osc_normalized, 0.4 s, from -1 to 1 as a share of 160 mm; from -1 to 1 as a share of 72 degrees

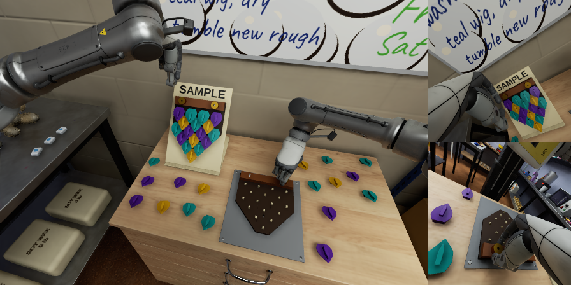R 596 -194 44, 0 -1 -100, -85 53 -1, 9, tips 16 34 134, 17 71 135, 7 47 76, -11 43 69. L 655 163 362, 0 0 -100, -100 0 0, 5, tips 17 -35 122, 19 -66 124, 7 -47 80, -11 -44 71. Base. Camera 139 9 636, 72 7 -69, 9 -100 0

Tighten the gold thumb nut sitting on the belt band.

[0.000, -0.006, -0.002, -0.003, -0.002, -0.647, 1.00, 0.000, 0.000, 0.000, 0.000, 0.000, 0.000, 0.001, 0.001, -0.026, 0.000, 0.004, -0.029, -0.002, -0.007, 0.002, 0.000, 0.000, 0.000, 0.91, 0.000, 0.000, 0.000, 0.000, 0.000, 0.000, 0.000, 0.000, 0.000, 0.000, 0.000, 0.000, 0.000, 0.000, 0.000]
